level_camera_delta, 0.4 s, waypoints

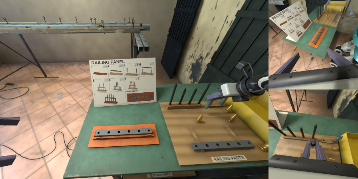R 413 376 402, -1 81 58, 100 0 2, 19. L -353 294 144, 56 71 43, 61 0 -79, 128. Base. Camera 525, 0 63 78, 100 0 0

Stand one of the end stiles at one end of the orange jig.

R350491477499470500481 L500500500 B500500500
